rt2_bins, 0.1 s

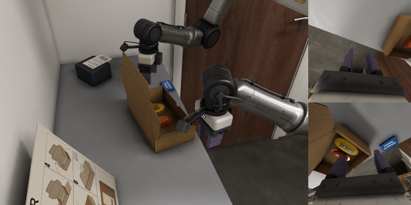R 481 -130 136, 0 0 -100, -56 -83 0, 71. L 435 249 152, 0 1 -100, 9 -100 -1, 34. Base. Camera 743 689 686, -25 -74 -62, -94 33 -1

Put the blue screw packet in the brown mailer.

0 126 113 130 129 127 105 62 128 128 128 128 128 128 164 128 128 128
